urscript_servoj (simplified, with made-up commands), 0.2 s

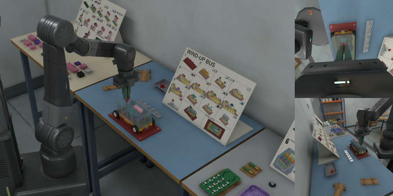R joints -40 17 99 0 64 104, 393 194 920, 0 0 -100, 90 44 0, 5. Torso joints 337. Base. Camera 130 -1336 1980, 19 80 -57, 97 -23 0
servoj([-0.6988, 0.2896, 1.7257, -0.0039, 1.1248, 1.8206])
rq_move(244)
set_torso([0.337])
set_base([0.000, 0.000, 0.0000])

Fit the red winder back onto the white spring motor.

servoj([-0.6978, 0.2929, 1.7295, -0.0037, 1.1181, 1.8197])
rq_move(254)
